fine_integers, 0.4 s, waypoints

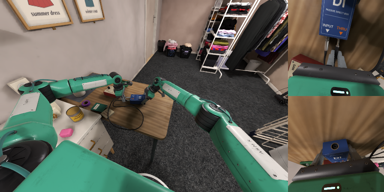R 661 237 30, -17 55 -82, -95 -30 0, 75. L 597 382 30, 5 -14 -99, -95 -31 0, 11. Camera 133 32 590, 69 26 -68, 35 -94 0
66068,23719,2983,-21759,15899,6907,7485,59655,38212,2974,24693,-17944,1810,1148

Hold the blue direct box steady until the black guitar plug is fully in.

66027,23806,2987,-21942,15752,6856,6482,59957,36837,2974,24826,-17937,1674,0
